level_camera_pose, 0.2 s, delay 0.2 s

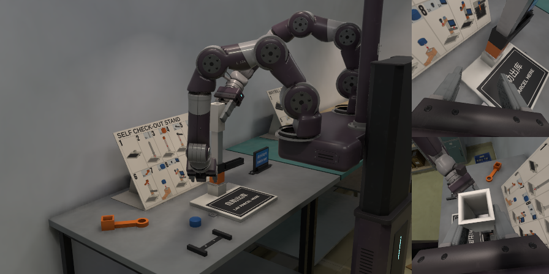R 37 364 1550, -47 67 -57, -77 0 63, 45. L -14 553 1437, 7 66 75, 100 0 -9, 67. Base. Camera 676, 0 27 96, 100 1 0
R509591637453567443423500563045 L497638609507566575600500491067 B500500500

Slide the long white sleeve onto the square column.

R509602637453567443423500563035 L497638609507566574600500491067
